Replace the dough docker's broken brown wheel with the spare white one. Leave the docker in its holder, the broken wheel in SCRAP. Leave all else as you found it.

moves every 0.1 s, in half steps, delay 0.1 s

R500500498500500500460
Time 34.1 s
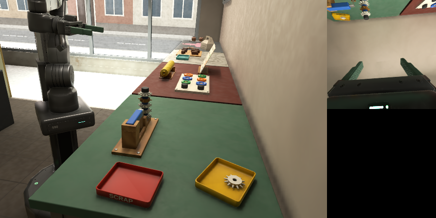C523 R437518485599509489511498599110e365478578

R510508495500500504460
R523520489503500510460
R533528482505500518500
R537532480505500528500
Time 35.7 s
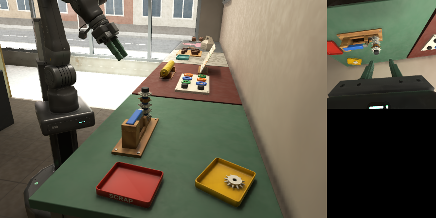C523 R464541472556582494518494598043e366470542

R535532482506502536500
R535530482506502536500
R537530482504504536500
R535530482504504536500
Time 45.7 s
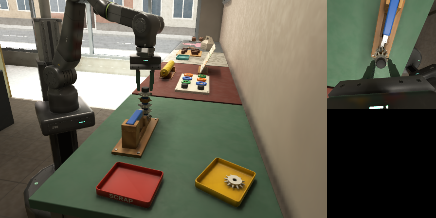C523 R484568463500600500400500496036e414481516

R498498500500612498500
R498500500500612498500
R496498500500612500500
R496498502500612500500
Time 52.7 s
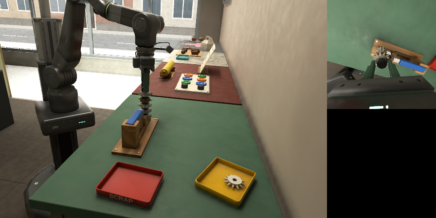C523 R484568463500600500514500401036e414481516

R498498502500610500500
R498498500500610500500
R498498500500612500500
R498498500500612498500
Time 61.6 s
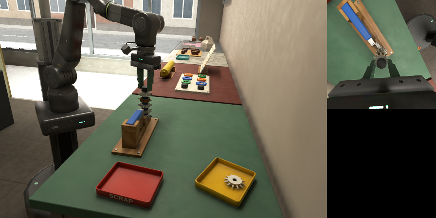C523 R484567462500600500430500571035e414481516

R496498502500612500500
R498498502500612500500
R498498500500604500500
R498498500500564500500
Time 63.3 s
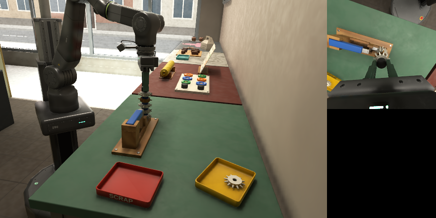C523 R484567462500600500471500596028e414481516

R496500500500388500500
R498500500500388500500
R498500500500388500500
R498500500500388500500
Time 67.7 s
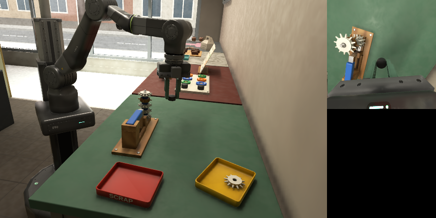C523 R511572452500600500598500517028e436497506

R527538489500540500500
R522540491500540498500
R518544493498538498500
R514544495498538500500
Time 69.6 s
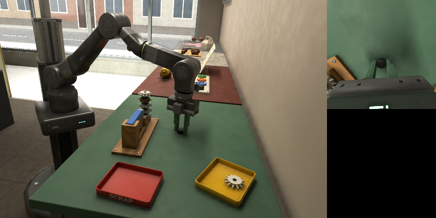C523 R520603448500600500584500446028e450513500

hold
hold
hold
hold
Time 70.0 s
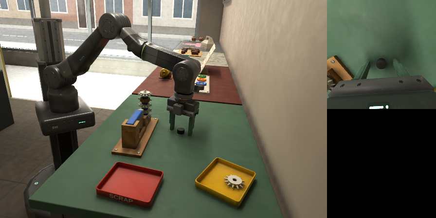C523 R520604448500600500584500446067e450513500

R498484502
R496464502500502500500
R494446502500510498500
R492438502498522496500
R488442503498532494500
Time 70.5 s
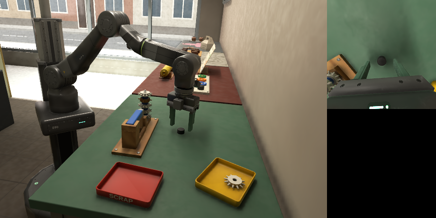C523 R520598449501600500583500444067e448511501

R484450507498536492500
R480456507500536492500
R476458509500536492500
R472460509500536492500
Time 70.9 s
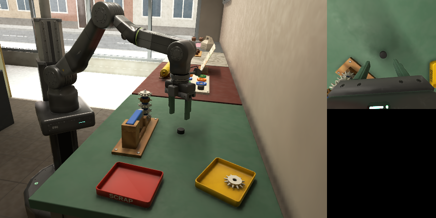C523 R517587450506600498566495425067e442503504

R471462512500536492500
R469466512500538492500
R467468512500538492500
R465468514502536492500
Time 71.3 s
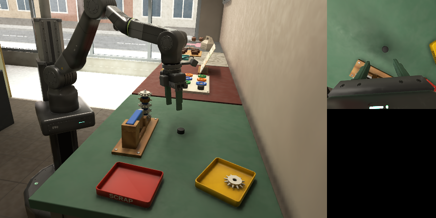C523 R511579452511599495542491410067e433494508

R465470514503536490500
R465472514503536490500
R461474514502536492500
R461474516502536492500
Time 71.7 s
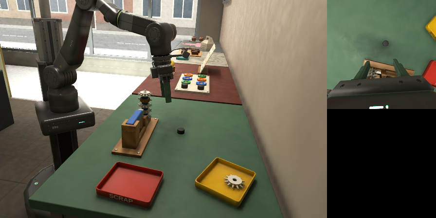C523 R503572455517598493511491401067e422485513

R463474516503536490500
R461476514505534490500
R461478514505534490500
R459478516505536490500
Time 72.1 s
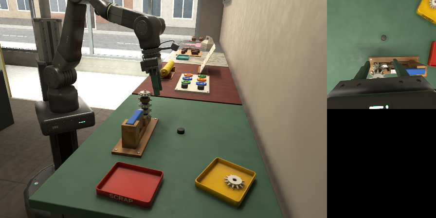C523 R496568458521597491487493401067e414481516

R457478518505536490500
R459494516503530490500
R465522514504520494500
R476534509502510498500
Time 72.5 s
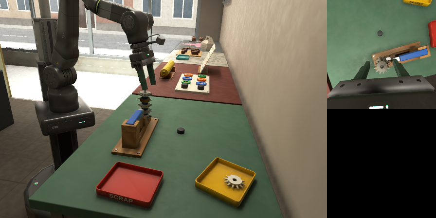C523 R488565461526596488462499408067e404476521

R488530505
R496520502
R498512500
hold
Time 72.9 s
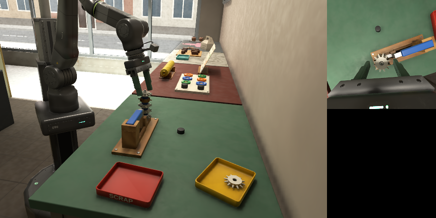C523 R485571462526596488458500409067e403476521

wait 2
R498500502500500500483
hold
R498498500
hold
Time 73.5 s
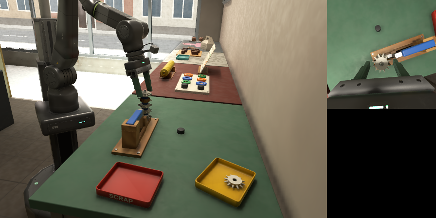C523 R485572462526596488458500409067e403476521

hold
hold
R498488500
R498470500500500500494
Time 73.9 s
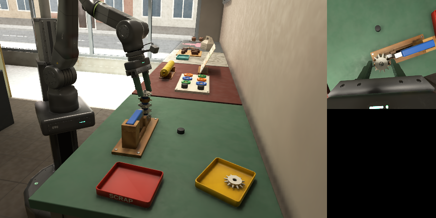C523 R485572462526596488458500409054e403476521

R497458512
R494454532500498500500
R487470559500494498500
R482502583500490500500
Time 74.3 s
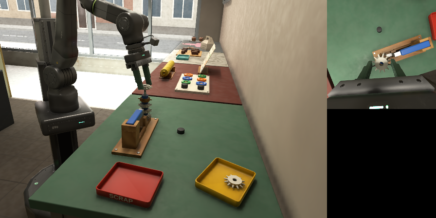C523 R484564465526596488458500409054e400474524

R481532593502488500500
R483550589502488500500
R484564577500488500500
R487580563500488500500
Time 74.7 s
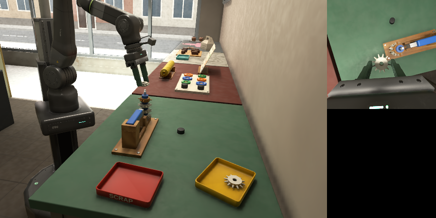C523 R481569484527596490466500406054e393472531

R490592545502488500500
R491598528502490500500
R495592516500490500500
R496576508
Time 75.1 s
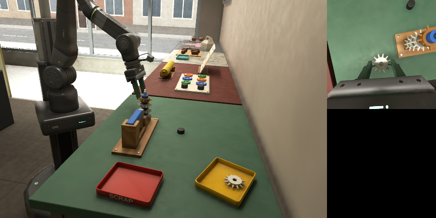C523 R479589494528596493474500403054e399473531

R498556504500496498500
R498534502
R498516500500500500500
R498508500
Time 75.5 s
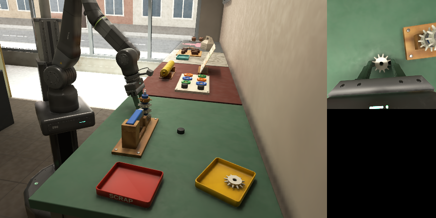C523 R479602496529596494478500403054e408476529

R498504500
hold
hold
R498498500500500500510
R498498500500500500509
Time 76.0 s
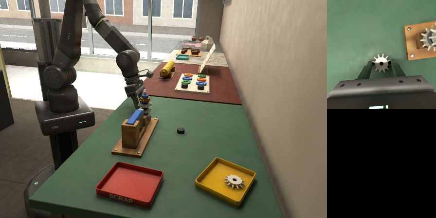C523 R479603496528596493477500403054e409477529

hold
hold
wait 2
R498496500
R498480500
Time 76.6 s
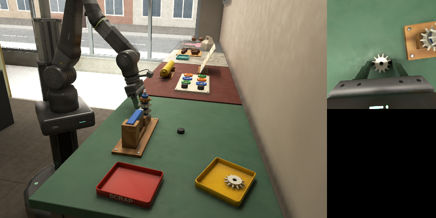C523 R478603496528596493477500403063e409477529

R500458498
R500430494500504498500
R501412486500510498500
R503404474500512498500
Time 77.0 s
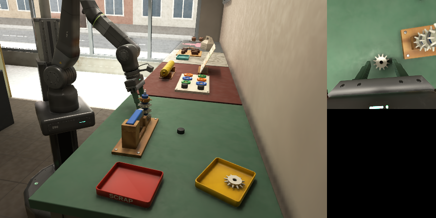C523 R479595495529596493476500403063e403474530

R506408460498512498500
R509416443498514498500
R512426431500514496500
R514436419500514496500
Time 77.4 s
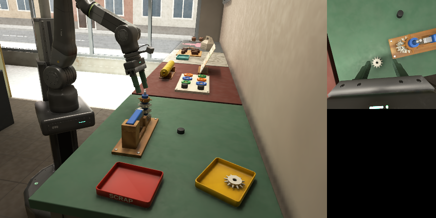C523 R480575487529595489467500406063e393472531

R516448413498514498500
R517474413498512498500
R516500421498510496500
R507530452
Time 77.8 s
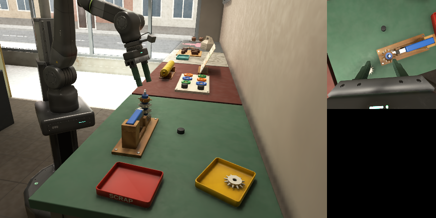C523 R484564466530594486457500410063e399474524

R501546484
R498540500
R498528502
R498514502
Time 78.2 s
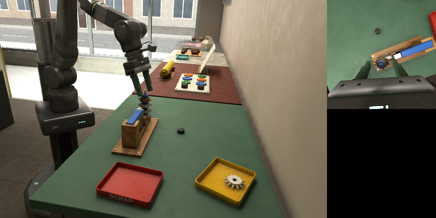C523 R485572462531594485456500410063e402475522

R498506502
R498502500
R498500500
hold
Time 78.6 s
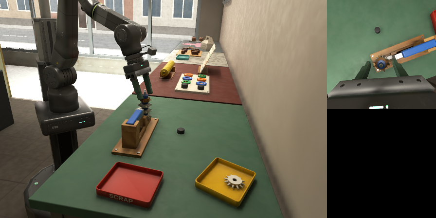C523 R485574462531594485456500410063e403476522

hold
R498498500500500500460
R498498500500500500460
R498498500500500500460
hold
R498500502500500500460
hold
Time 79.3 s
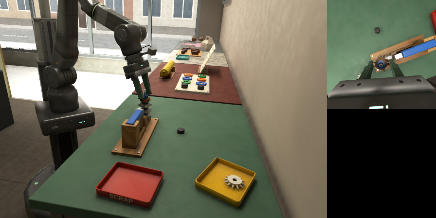C523 R485574462531594485456500410037e403476522

hold
R498500500
R498500500500500500494
hold
hold
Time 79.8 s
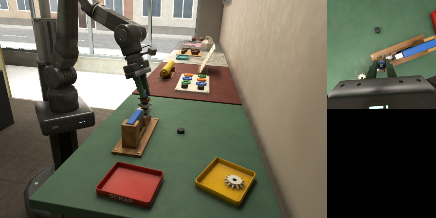C523 R485574462531594485456500410024e403476522

hold
R498488500
R498468500
R502448504
R509440512
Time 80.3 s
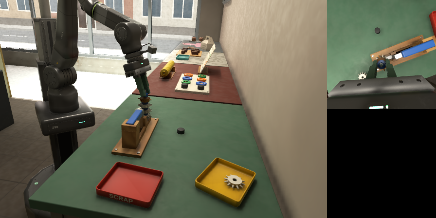C523 R485571462530594485456500410024e402475522

R526462533500496500500
R549498558500490500500
R566530575500486500500
R568548577502484500500
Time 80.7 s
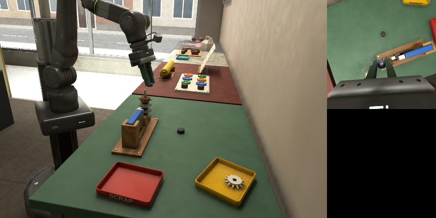C523 R491564469531594486459500409024e402475525

R562558571502484500500
R555568565500484498500
R547582556500484498500
R534594542500486498500
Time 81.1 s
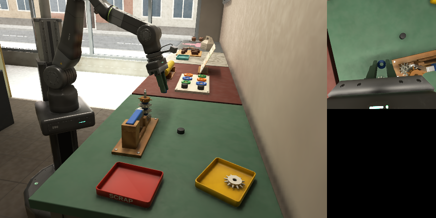C523 R505577485532594490470500405024e413478527

R521594527500488498500
R511582515500490500500
R502562506502494500500
R498538502
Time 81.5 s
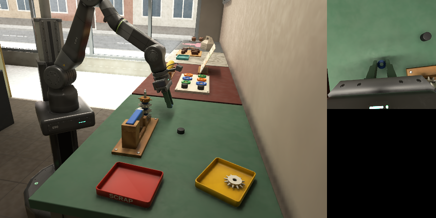C523 R511597491533594493479500402024e425485526

R498518500
R498510500
hold
hold
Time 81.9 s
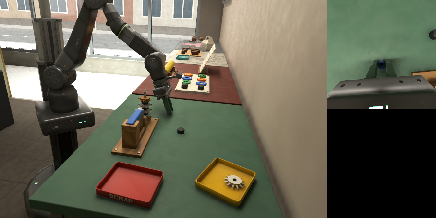C523 R511603492533594494480501402024e429487525

hold
R496498500500500500540
R496498500498500500540
R498498500498500500540
R498498502500500500540
R498498500502500500522
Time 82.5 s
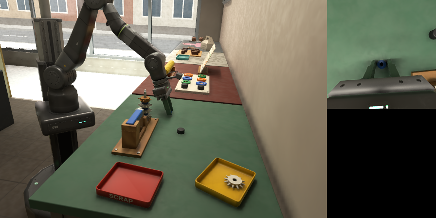C523 R511603492533594493480500402056e429487526

R498498500
R498488500
R498470500
R496444498500502500500
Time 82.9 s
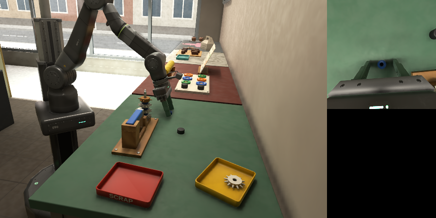C523 R511602492533594494480501402067e428487526

R494420496500506500500
R487406489500508502500
R481404481500510502500
R472408471500512502500
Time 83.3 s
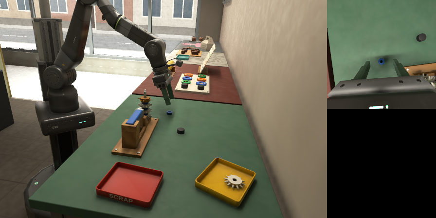C523 R510587491532594493476500403067e420482527

R462416460500512502500
R449430449502512504500
R441444437502512504500
R434458431500512502500
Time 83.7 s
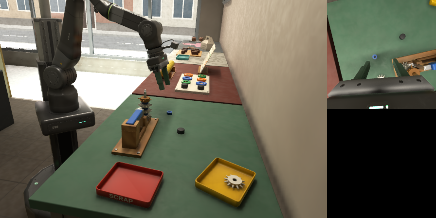C523 R502569482530595490467501405067e409477527

R432468427500512502500
R437492435500510502500
R449526447500506502500
R466552466500504502500
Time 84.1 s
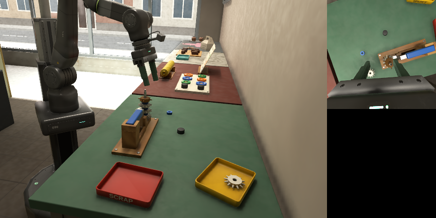C523 R489563467528595489460501409067e402475524

R485560485
R496550498
R498534502
R498518502
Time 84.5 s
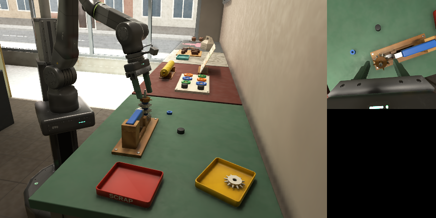C523 R485574462527596489458501409067e404476521

R498508502
R498502500
R498500500
hold
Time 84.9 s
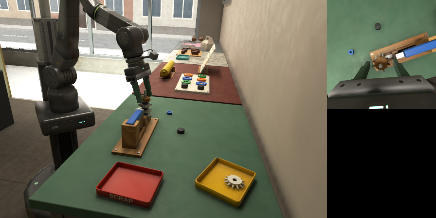C523 R485577462527596488458501409067e405477520

hold
R498498500500500500482
hold
hold
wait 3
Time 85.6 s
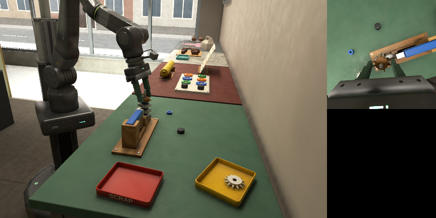C523 R485577462526596488458501409054e406477520

R498488502
R498470502500500500495
R498450500
R498438500
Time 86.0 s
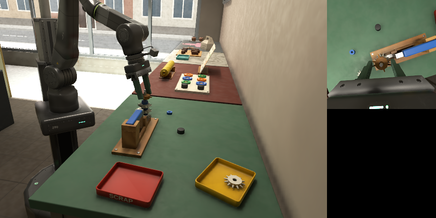C523 R485573462526596488458501409054e404476521

R498440500
R498454502
R498472502
R498484500
